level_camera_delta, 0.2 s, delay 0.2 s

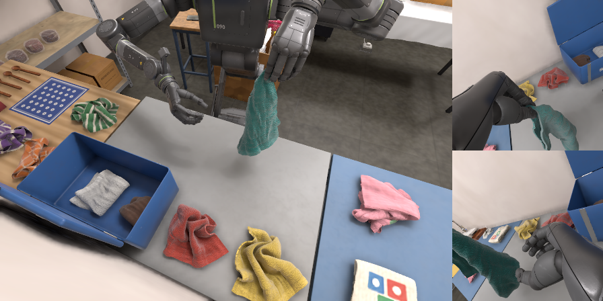R -84 513 492, 92 31 -23, -24 0 -97, 31, tips 15 24 124, 21 70 125, 4 70 125, -13 70 122, -28 72 109. L 105 326 433, -19 98 -2, 33 8 94, 0, tips 15 -40 126, 20 -53 126, 4 -50 126, -13 -47 122, -28 -49 109. Base. Camera 1514, 0 84 54, 100 0 0

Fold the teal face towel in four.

R501499500t500500500i500500500m500500500r500501500l500501500 L500500500500500500501t503471489i499518493m501508496r500499500l500500500 B500500500
